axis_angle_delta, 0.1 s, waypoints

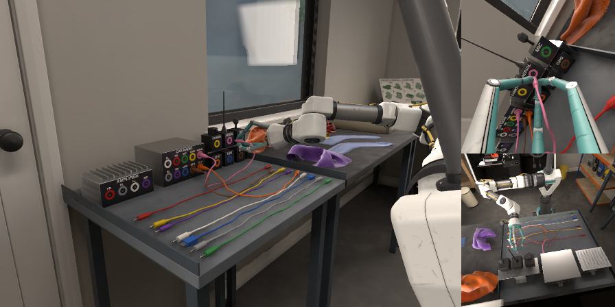R 798 -334 97, 96 1 -29, -29 -1 -96, 5, tips 0 -18 199, 4 2 199, -5 3 199. Base. Camera 87 522 357, 64 -72 -26, -75 -66 0

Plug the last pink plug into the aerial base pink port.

position: 2.5 -0.1 -0.6; rotation: -0.02 -0.57 0.82 3.6; gripper: 0.8; thumb: 0.0 1.2 -0.3; index: -1.5 -1.0 -0.7; middle: 1.5 -0.9 -0.7
base: 0.0 0.0 0.0
